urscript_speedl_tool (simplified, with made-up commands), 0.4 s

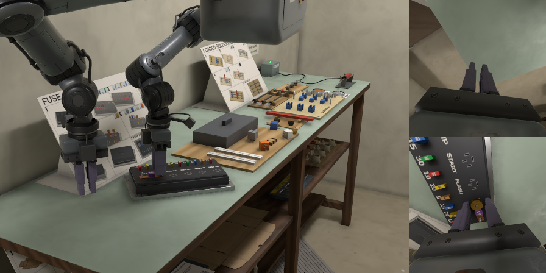R -124 575 1395, -1 100 0, 28 0 -96, 34. L -258 497 1091, 0 100 0, 91 0 41, 14. Base. Camera 649, 0 33 95, 100 -1 0

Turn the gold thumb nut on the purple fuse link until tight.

right: speedl(in_tool([0.001, 0.002, 0.000, 0.00, 0.00, -0.48]), a=5)
right: rq_move(164)
left: speedl(in_tool([0.000, 0.000, 0.000, 0.00, 0.00, 0.00]), a=5)
left: rq_move(217)
set_base([0.000, 0.000, 0.000])
